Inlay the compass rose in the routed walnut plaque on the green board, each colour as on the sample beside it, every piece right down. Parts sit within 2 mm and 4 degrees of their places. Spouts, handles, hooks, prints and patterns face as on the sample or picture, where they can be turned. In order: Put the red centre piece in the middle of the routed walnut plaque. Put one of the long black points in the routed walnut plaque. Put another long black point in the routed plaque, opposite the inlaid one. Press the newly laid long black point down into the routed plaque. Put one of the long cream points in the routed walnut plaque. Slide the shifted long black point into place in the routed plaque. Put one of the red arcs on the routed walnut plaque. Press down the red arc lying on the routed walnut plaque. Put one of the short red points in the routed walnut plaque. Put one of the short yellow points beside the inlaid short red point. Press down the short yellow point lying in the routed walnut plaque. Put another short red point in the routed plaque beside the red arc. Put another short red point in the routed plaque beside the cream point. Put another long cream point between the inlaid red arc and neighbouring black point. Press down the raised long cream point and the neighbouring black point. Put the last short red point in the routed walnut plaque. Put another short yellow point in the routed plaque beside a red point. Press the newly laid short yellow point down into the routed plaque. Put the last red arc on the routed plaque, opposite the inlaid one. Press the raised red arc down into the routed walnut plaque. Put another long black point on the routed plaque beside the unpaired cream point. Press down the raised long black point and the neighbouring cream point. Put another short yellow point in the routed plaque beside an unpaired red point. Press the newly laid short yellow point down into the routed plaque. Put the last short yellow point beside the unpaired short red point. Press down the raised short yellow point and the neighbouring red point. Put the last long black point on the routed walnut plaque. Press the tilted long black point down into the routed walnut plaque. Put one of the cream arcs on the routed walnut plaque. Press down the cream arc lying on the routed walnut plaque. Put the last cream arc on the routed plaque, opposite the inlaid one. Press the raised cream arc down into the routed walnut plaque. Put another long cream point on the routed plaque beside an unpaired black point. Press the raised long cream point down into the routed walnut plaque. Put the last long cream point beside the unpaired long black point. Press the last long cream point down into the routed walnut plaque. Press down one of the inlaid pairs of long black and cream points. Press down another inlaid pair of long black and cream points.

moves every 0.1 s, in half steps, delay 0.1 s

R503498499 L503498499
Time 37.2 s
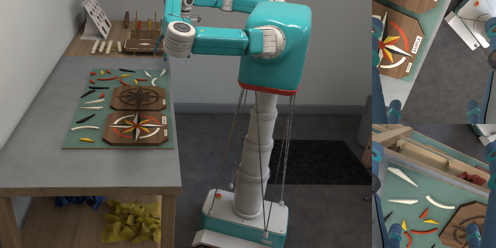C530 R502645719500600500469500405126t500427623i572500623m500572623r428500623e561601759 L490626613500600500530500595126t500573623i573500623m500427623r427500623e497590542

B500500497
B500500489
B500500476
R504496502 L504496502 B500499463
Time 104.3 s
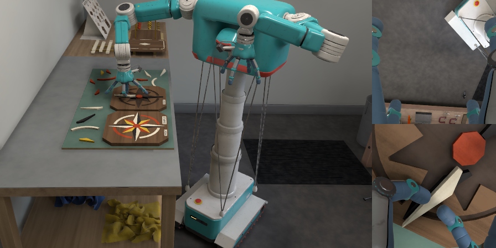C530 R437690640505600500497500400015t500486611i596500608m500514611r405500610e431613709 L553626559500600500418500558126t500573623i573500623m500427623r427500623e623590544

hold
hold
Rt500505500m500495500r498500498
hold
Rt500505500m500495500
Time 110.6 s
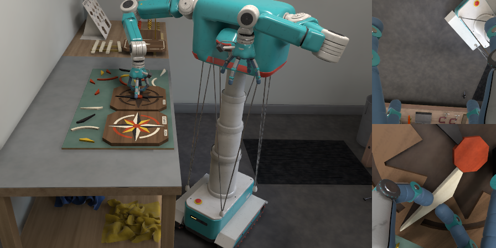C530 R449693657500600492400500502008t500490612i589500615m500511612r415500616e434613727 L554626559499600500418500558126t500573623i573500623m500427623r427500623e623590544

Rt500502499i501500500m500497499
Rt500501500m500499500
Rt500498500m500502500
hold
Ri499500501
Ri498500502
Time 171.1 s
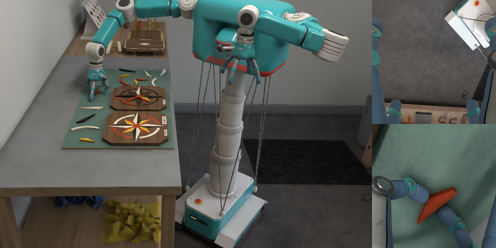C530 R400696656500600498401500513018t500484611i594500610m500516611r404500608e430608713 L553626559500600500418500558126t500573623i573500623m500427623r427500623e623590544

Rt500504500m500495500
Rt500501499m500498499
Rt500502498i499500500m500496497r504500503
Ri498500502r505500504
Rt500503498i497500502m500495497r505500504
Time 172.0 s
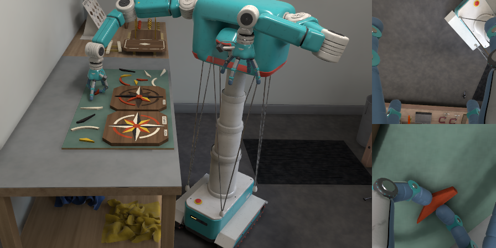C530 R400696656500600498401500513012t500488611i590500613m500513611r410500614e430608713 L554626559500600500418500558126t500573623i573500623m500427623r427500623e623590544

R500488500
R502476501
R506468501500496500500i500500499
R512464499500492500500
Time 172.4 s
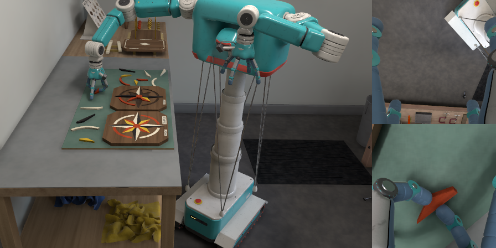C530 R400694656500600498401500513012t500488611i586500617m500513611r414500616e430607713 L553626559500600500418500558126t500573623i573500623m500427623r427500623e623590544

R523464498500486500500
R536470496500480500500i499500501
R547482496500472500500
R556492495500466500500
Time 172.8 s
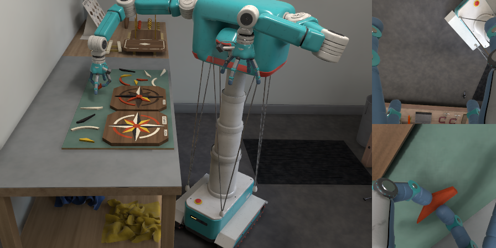C530 R405687655500600499400500503012t500488611i586500616m500513611r415500616e430603716 L553626559500600500418500558126t500573623i573500623m500427623r427500623e623590544

R558496496500464500500
R559498494500464500500
R559498494501464498500
R558498496503464499500
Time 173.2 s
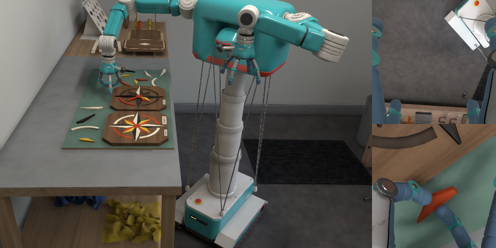C530 R417686654500600499403500476012t500488611i585500617m500513611r415500616e430601718 L553626559500600500418500558126t500573623i573500623m500427623r427500623e623590544

R558498496500464500500e498492495
R559498494500464500500e498494495
R559496494500466500500
R558496496500466500500
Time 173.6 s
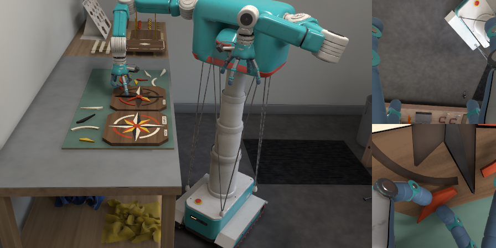C530 R430687652500600500413500450012t500488611i585500617m500513611r415500616e430600717 L554626559500600500418500558126t500573623i573500623m500427623r427500623e623590544

R553498497500468500500
R545498496500472500500
R533504496500480500500
R523510498500486500500
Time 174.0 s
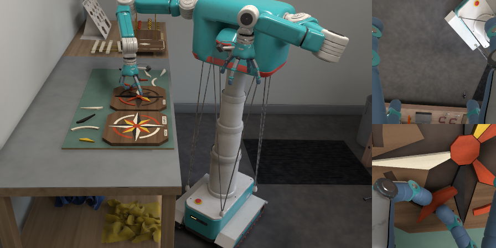C530 R441687651500600500428500431012t500488611i585500617m500513611r415500616e430602716 L554626559500600500418500558126t500573623i573500623m500427623r427500623e623590544

R515514501500492500500
R507514499500496500500
hold
hold
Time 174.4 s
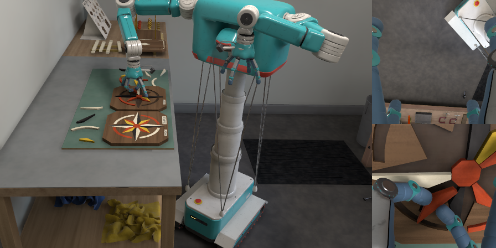C530 R445690651500600500433500426012t500488611i585500617m500513611r415500616e430604714 L554626559500600500418500558126t500573623i573500623m500427623r427500623e623590544

R501498503
hold
hold
hold
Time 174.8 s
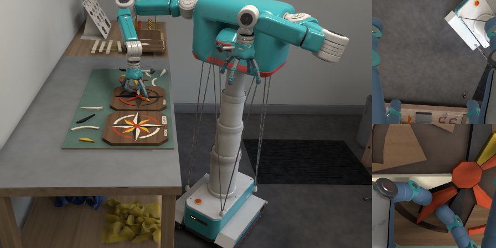C530 R445690651500600500433500426012t500488611i585500617m500513611r415500616e430604714 L554626559500600500418500558126t500573623i573500623m500427623r427500623e623590544

R500502500
R500508500
R502508501
hold
R502500501
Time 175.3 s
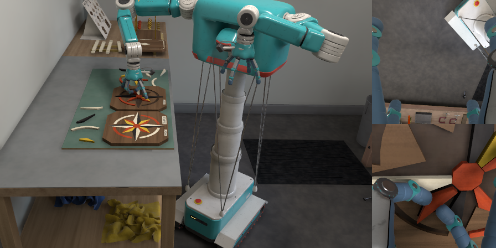C530 R445692651500600500433500426012t500488611i585500617m500513611r415500616e430605714 L553626559500600500418500558126t500573623i573500623m500427623r427500623e623590544

R503500499
hold
R502502501
R502504501498500499500
R501506503497500496500
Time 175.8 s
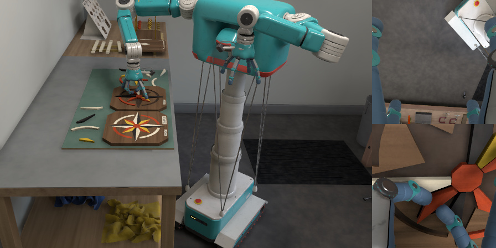C530 R445692651501600499433500426012t500488611i586500617m500513611r415500616e430605714 L554626559500600500418500558126t500573623i573500623m500427623r427500623e623590544

hold
hold
hold
Rt500502500i499500500m500497499r501500501
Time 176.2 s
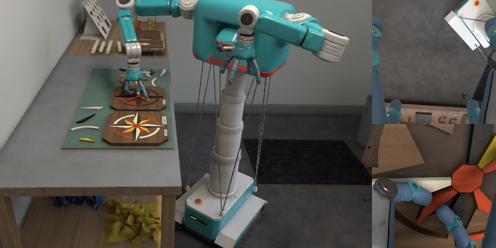C530 R445692651502600498433500426012t500488611i586500617m500513611r414500616e430605714 L554626559499600500418500558126t500573623i573500623m500427623r427500623e623590544

Rt500500499i499500500m500499500r500500501
R502498501t500498500i500500501m500502500r501500500
R501488503i499500501r500500499
R501476507i500500501r499500499
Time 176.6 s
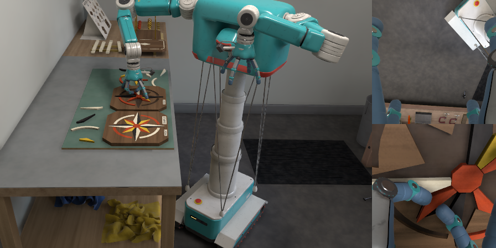C530 R445692651502600499433500426013t500487611i586500616m500513611r413500616e430605714 L554626559500600500418500558126t500573623i573500623m500427623r427500623e623590544

R503466513498502499500i502500499m500501500
R505470530498506499500i506500495r495500497
R509484554500510500500i505500496r495500496
R512494575500514500500r494500496
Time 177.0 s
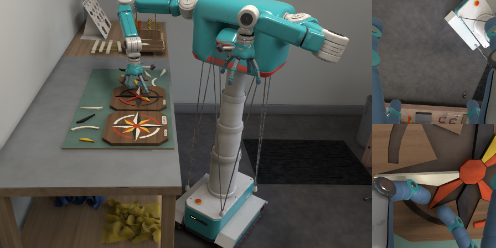C530 R446686655502600498431500428015t500486611i589500615m500514611r411500614e430601719 L554626559500600500418500558126t500573623i573500623m500427623r427500623e623590544

R513498594500518500500i504500497r495500496
R515498604500518500500r496500497
R516498606500518500500
R517498605500520500500i503500497r497500498
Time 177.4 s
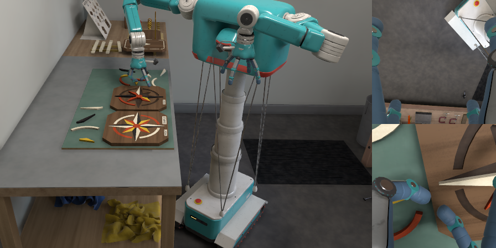C530 R448686676501600497422499437015t500486611i591500613m500514611r406500610e435592734 L554626559500600500418500558126t500573623i573500623m500427623r427500623e623590544

R517496605500520500500i503500497
R516496606498520499500i503500497r499500499
R514498606498520499500i505500496
R513502598500518500500
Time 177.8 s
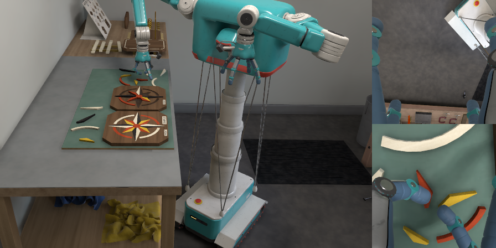C530 R451686700501600496413499450015t500486611i591500613m500514611r404500608e444578746 L554626559500600500418500558126t500573623i573500623m500427623r427500623e623590544

R512506587500516500500
R511512568500512500500
R508520551500510500500
R505522534501506498500
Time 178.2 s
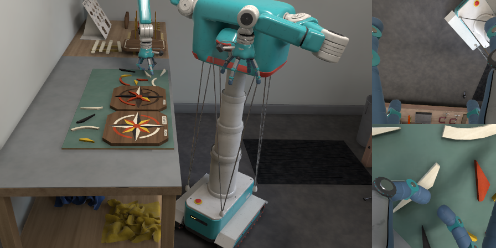C530 R453689717500600496408499460015t500486611i596500609m500514611r404500609e451570750 L554626559500600500418500558126t500573623i573500623m500427623r427500623e623590544

R502520519
R501514507502502501500
hold
hold
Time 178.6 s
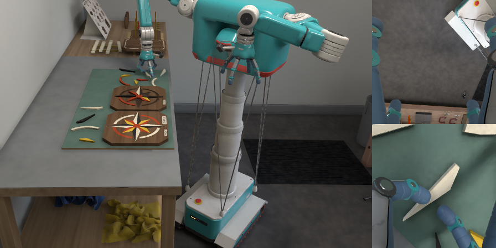C530 R454693721501600497407500462015t500486611i596500609m500514611r404500609e449572750 L553626559500600500418500558126t500573623i573500623m500427623r427500623e623590544

hold
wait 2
R497498501
hold
R500498500
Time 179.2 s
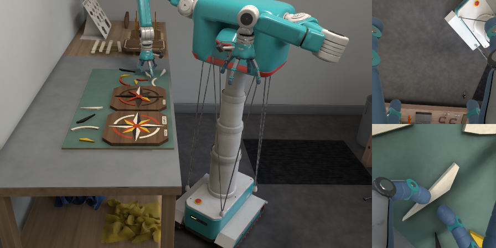C530 R454693721501600497407499462015t500486611i596500609m500514611r404500609e449573750 L554626559500600500418500558126t500573623i573500623m500427623r427500623e623590544

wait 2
R502506501
R502514501
R502514501
R502510501
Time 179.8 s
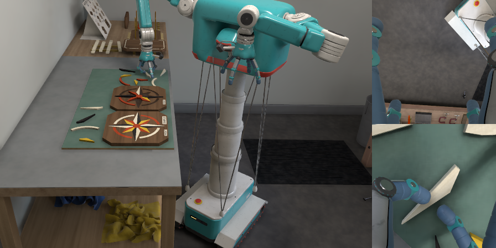C530 R454695720501600497407499462015t500486611i596500609m500514611r404500609e448574749 L554626559499600500418500558126t500573623i573500623m500427623r427500623e623590544

hold
hold
hold
Rt500505500m500495500
hold
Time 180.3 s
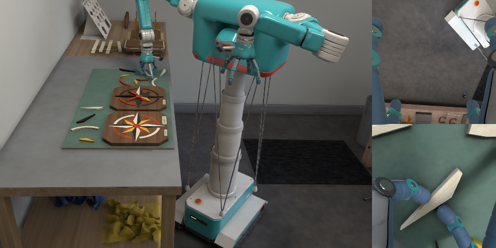C530 R454696720501600497407499462015t500486611i596500609m500514611r404500609e447576749 L554626559500600500418500558126t500573623i573500623m500427623r427500623e623590544

Rt500505500m500495500
Rt500503500
R500500500t500502498i499500500m500496497r501500501
Rt500502497i498500502m500495496r504500503
Ri496500503r505500504
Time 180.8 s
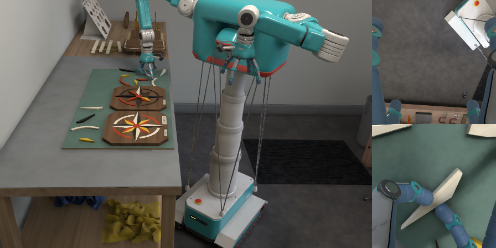C530 R454696720501600497407499462009t500490612i595500609m500512612r404500609e447576749 L554626559499600500418500558126t500573623i573500623m500427623r427500623e623590544

Ri497500502r505500504
Ri498500502m500496497r505500504
Ri496500503r505500504
Ri495500504r505500503
